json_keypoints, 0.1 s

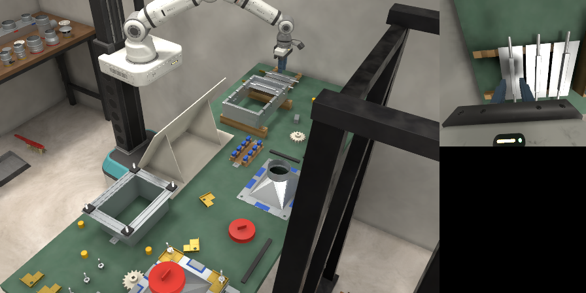R 669 341 67, 1 0 -100, 8 -100 0, 28. Base. Camera 1487 -1244 1051, -46 61 -64, 80 60 -1
{"arm": {"points": [667.8, 340.7, 187.4, 666.7, 364.7, 67.3, 670.4, 316.6, 67.4]}, "base": [0.0, 0.0, 0.000]}

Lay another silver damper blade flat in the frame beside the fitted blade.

{"arm": {"points": [667.8, 340.6, 183.8, 666.7, 364.7, 63.8, 670.4, 316.5, 63.8]}}
